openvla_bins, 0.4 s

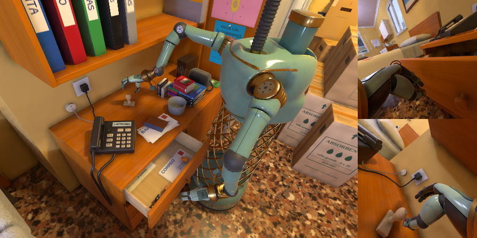R -265 -160 1008, -43 56 71, -90 -30 -31, 52, tips 13 7 104, 18 72 105, 4 72 105. L 28 327 806, -53 34 78, 81 -7 58, 5, tips 13 -30 105, 18 -48 106, 4 -49 106. Camera 874, 7 -73 -68

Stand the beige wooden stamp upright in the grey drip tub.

125 132 133 128 130 129 165 128 128 128 128 128 128 128 128 128 128 128 128 128 128 128 16 128 128 128 128 128 128 128 128 128
